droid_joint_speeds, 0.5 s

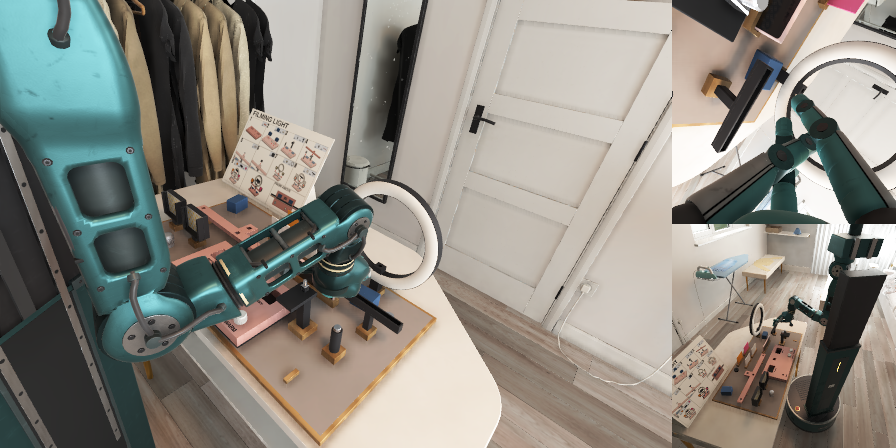R joints -45 -4 115 9 -105 -23, 291 314 159, 18 73 -66, 29 60 75, 30, tips 0 35 135, 15 9 162, -15 9 162. Torso joints 811. Base. Camera 314 -235 595, -11 86 -51, 98 19 11

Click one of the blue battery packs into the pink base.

[-0.01, 0.00, 0.00, 0.00, 0.00, 0.01, 0.80, 0.000, 0.000, 0.000, 0.000, 0.000, 0.000, 0.000, 0.000, 0.000, 0.000, 0.051, -0.004, -0.294]
